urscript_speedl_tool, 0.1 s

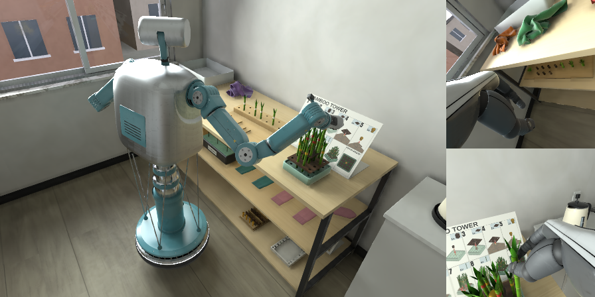R 446 572 996, 6 70 71, 100 0 -8, 0, tips 16 36 124, 17 57 125, 6 45 62. L -481 821 1728, 0 100 0, -6 0 -100, 12, tips 15 -27 124, 15 -67 125, 6 -43 74. Base. Camera 879, 1 57 82, 100 -2 0

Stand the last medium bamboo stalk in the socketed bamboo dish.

speedl(in_tool([0.000, 0.000, 0.000, 0.00, 0.00, 0.00]), a=5) # right
rq_move(255) # right
set_thumb([0.000, 0.000, 0.000]) # right
set_index([0.000, 0.000, 0.000]) # right
set_middle([0.000, 0.000, 0.000]) # right
speedl(in_tool([0.000, 0.000, 0.000, 0.00, 0.00, 0.00]), a=5) # left
rq_move(221) # left
set_thumb([0.000, 0.000, 0.000]) # left
set_index([0.000, 0.000, 0.000]) # left
set_middle([0.000, 0.000, 0.000]) # left
set_base([0.000, 0.000, 0.00])
